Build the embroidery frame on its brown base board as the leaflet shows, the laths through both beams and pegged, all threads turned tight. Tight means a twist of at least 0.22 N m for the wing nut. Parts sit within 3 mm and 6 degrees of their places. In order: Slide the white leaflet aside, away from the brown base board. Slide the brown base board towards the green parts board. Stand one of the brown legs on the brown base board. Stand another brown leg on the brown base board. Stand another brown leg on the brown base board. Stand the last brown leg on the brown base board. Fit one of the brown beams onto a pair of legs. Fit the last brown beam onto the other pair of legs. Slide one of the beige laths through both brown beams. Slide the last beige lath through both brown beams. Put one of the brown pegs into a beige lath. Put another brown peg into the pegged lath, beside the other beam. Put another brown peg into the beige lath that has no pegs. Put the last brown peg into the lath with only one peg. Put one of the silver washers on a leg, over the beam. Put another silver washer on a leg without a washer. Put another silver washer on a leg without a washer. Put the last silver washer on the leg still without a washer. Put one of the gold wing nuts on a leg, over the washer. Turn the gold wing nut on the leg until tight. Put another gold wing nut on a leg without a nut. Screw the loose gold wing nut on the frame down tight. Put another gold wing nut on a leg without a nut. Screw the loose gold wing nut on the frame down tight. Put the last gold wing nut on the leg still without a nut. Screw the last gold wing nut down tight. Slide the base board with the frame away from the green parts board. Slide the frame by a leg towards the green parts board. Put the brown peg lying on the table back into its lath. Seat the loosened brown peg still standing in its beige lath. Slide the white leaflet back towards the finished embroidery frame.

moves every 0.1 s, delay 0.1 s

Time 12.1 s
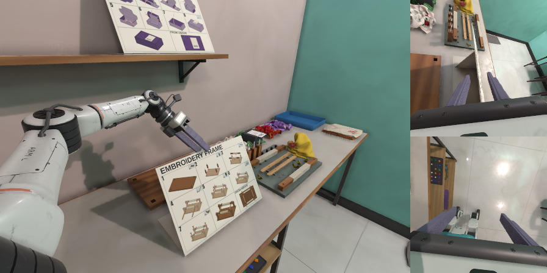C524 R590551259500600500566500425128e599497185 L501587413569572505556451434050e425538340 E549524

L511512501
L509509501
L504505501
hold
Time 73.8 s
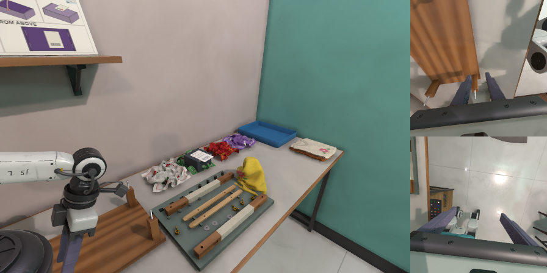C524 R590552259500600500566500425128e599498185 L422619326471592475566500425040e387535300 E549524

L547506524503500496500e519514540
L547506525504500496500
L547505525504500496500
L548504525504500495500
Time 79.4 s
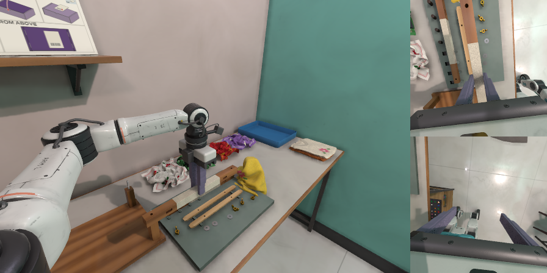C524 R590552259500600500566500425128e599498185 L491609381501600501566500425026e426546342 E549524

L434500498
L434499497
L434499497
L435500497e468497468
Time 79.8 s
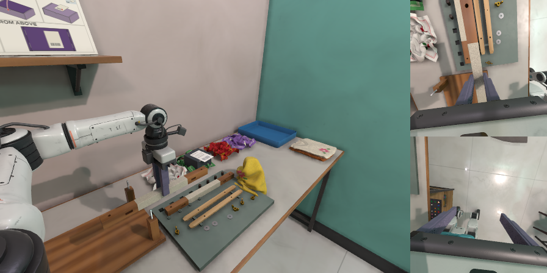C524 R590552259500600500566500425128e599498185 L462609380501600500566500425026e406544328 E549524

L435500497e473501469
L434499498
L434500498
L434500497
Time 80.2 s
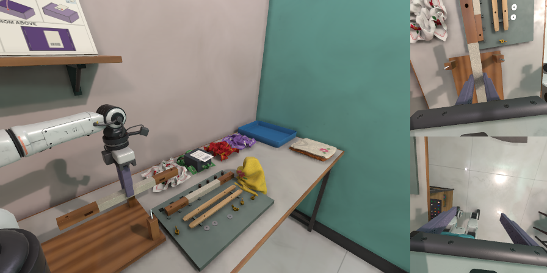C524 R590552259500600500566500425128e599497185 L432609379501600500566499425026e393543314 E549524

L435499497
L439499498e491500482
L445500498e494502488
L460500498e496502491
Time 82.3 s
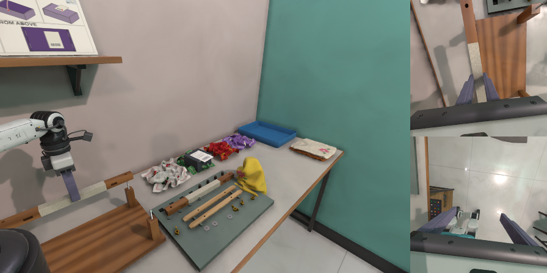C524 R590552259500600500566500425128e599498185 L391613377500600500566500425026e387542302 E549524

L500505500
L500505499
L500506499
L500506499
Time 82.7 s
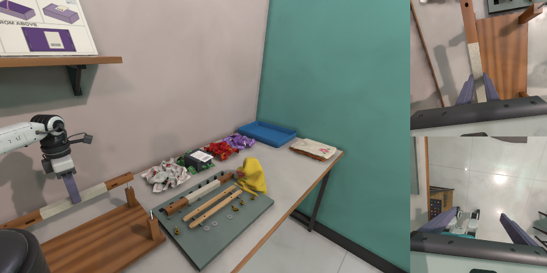C524 R590552259500600500566500425128e599498185 L391615377501600501567500425026e387543302 E549524

L500506500
L500506500
L500506500
L500508500
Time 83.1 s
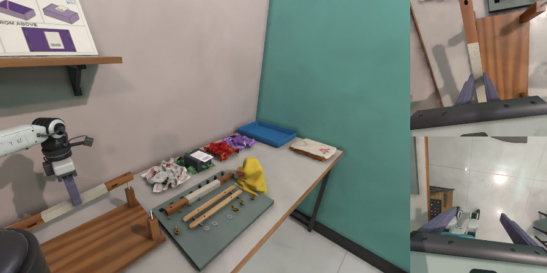C524 R590552259500600500566500425128e599498186 L391617377501600501567500426026e387543302 E549524

L500500501
hold
L501500501500500500500
hold
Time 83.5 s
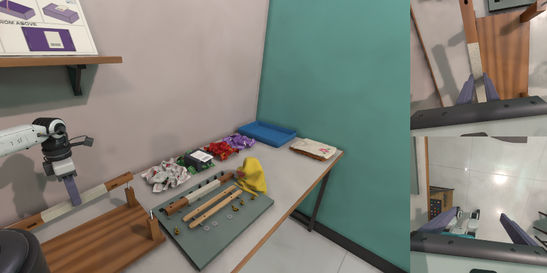C524 R590552259500600500566500425128e599498185 L391617377501600500567499425026e387543302 E549524

hold
hold
L501498500
L501497500500501500500
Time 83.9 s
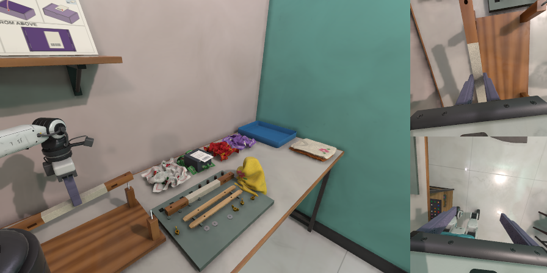C524 R590552259500600500566500425128e599498185 L391617377501600501567500425026e387543302 E549524

hold
L501498501
hold
L501499501500500500500
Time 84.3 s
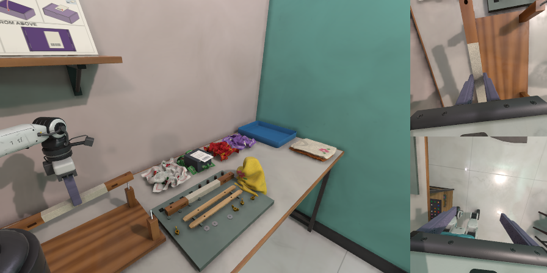C524 R590552259500600500566500425128e599498185 L391617377501600500566500425026e387542302 E549524

hold
L500499500
L500500500
L501503500
L501505500
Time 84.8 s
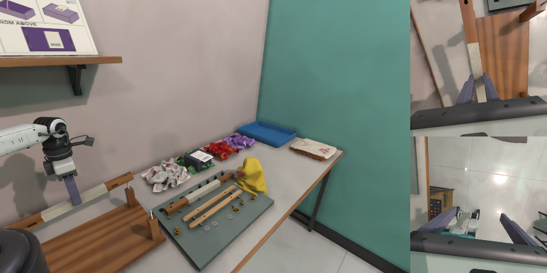C524 R590552259500600500566500425128e599498185 L391617377500600500566500425026e387542303 E549524

L500504500
L500504500
L500505500
L500505500
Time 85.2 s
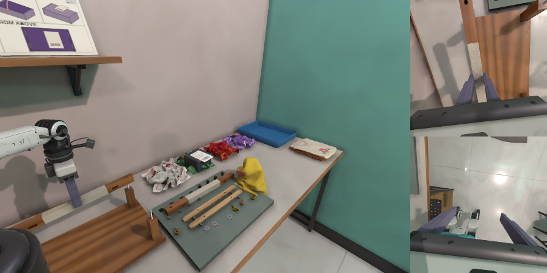C524 R590552259500600500566500425128e599498185 L391619377500600500566500425026e387543303 E549524

L500504500
L500504500
L501505501
L501505501
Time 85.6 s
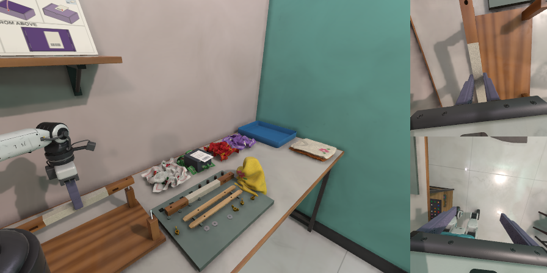C524 R590552259500600500566500425128e599498185 L391621377500600500566500425026e387543303 E549524

L500505500
L500505500
L500505500
hold
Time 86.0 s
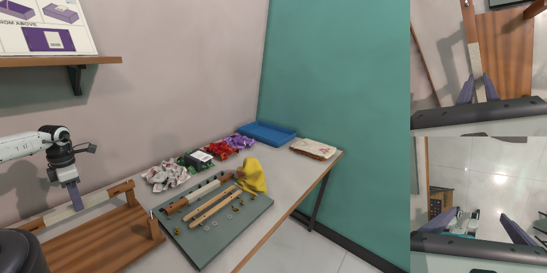C524 R590552259500600500566500425128e599498185 L391623377500600500566500425026e387543304 E549524

hold
hold
L500502500500500499516
hold
hold
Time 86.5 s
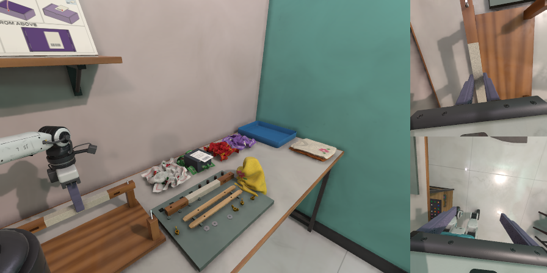C524 R590552259500600500566500425128e599498186 L391624378500600500566500425026e387543304 E549524

hold
hold
L499500500501500500500
hold
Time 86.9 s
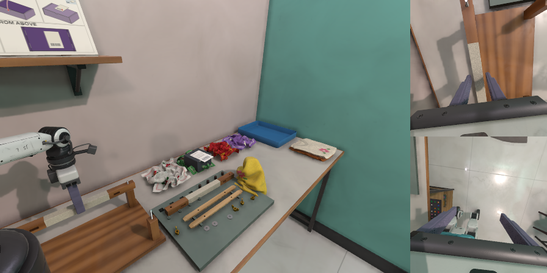C524 R590552259500600500566500425128e599498185 L392624377501600500566500425042e387543304 E549524

hold
hold
L500494500
L500488500
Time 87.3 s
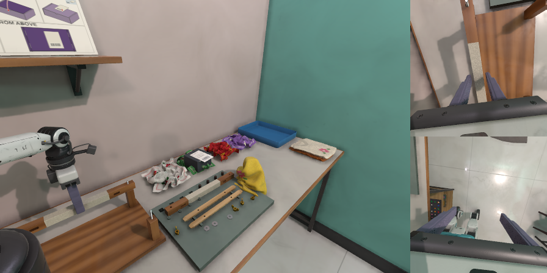C524 R590552259500600500566500425128e599498185 L391623377500600501566500425042e387543303 E549524

L500486499
L500485500e499501498
L500481500
L500479500
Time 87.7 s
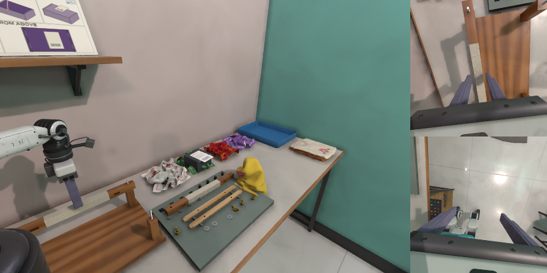C524 R590552259500600500566500425128e599498185 L392616377500600501566500425042e387543302 E549524

L500482499
L500486500
hold
L500498500
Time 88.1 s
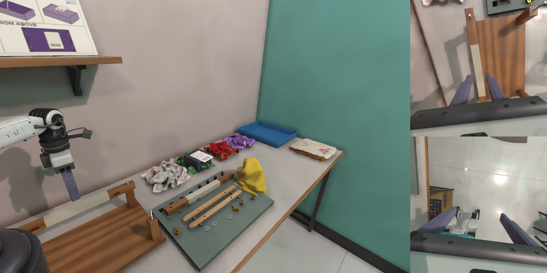C524 R590553259500600500566500425128e599498185 L391610377500600501566500425042e387541302 E549524

hold
L500500500
B501500500
B510500501
B524500502
B539500502
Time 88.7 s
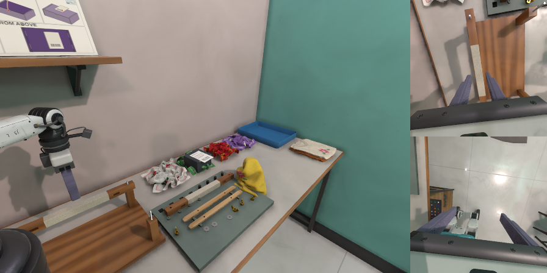C523 R590552259501600500566500425128e602498187 L392610378501600501566500425042e389541304 E549524

B546500502
B545500502
B536500502
B520500502
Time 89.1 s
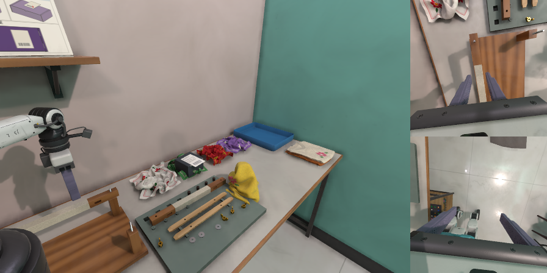C524 R590553259500600500566500425128e600498186 L391610377500600500566500425042e387541303 E549524

hold
hold
hold
hold
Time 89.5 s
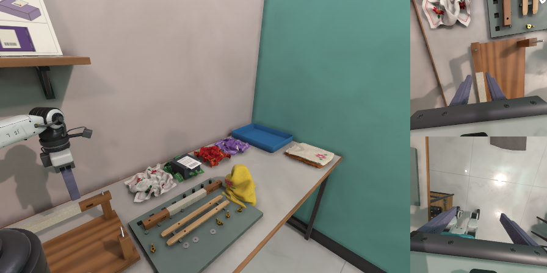C524 R590552259500600500566500425128e600498186 L392610377500600500566500425042e387541302 E549524

hold
hold
hold
L507495502
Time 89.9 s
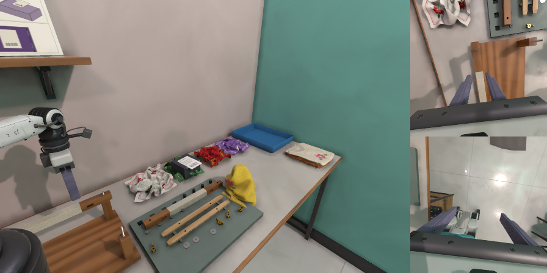C524 R590552259500600500566500425128e599498185 L391610377500600500566500425042e387541302 E549524

L517491506
L531495510
L542503514
L547509516500501500500
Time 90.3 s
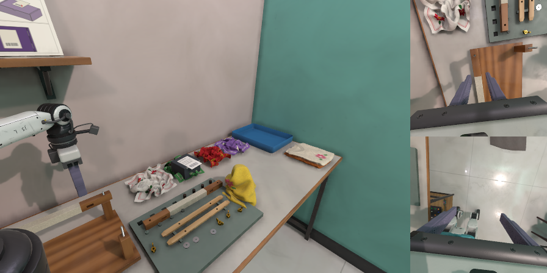C524 R590552259500600500566500425128e599498185 L402608381500600501566500425042e389541308 E549524

L548512516e514505524
L548514516e517508527
L547515516
L547515515500501500500
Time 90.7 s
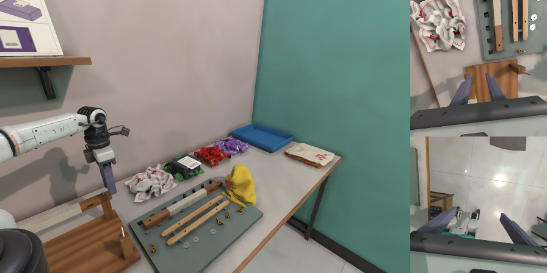C524 R590552259500600500566500425128e599498185 L420613387500600500565500424042e395542316 E549524

L547515515
L547515516
L547515516
L546515516
